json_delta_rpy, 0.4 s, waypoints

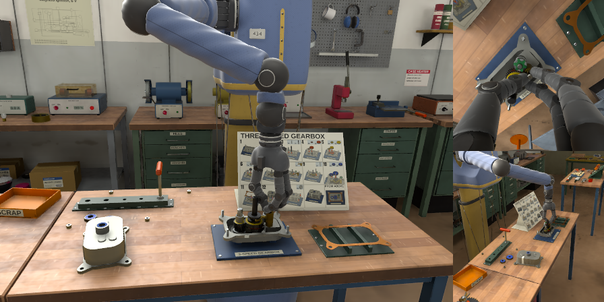R 800 -91 114, 3 4 -100, 67 74 5, 0, tips 0 -10 177, 15 13 178, -15 4 176. Base. Camera 1659 -272 552, -95 6 -31, 6 100 2

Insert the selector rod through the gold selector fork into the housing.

{"arm": {"position": {"x": -0.1, "y": 1.1, "z": -5.8}, "thumb": {"thumb_x": 0.0, "thumb_y": 7.0, "thumb_z": -3.5}, "index": {"index_x": 0.0, "index_y": -10.4, "index_z": -3.8}, "middle": {"middle_x": 0.0, "middle_y": -1.4, "middle_z": -1.0}}}
